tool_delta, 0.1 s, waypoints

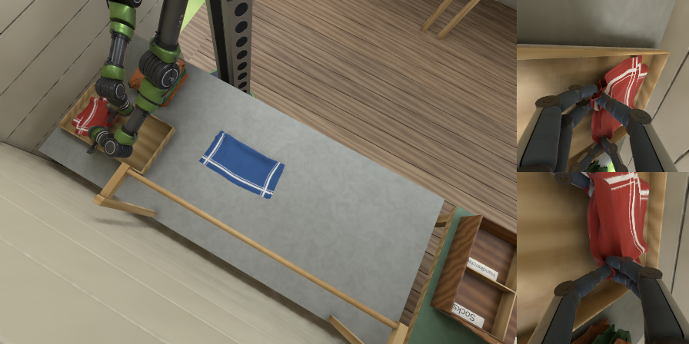R -579 1114 548, -57 79 20, -69 -60 40, 0, tips 0 3 142, 12 13 147, -12 19 144. L -638 1113 442, -47 80 38, -70 -60 39, 0, tips 0 -2 143, 12 -16 144, -12 -12 150. Base. Camera 1157, 5 97 24, 100 -5 0

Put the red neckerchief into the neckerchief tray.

R500490498500500500500t500518488i500477490m500492497 L500490498500500500501t500481487i500506498m500529485 B499500500
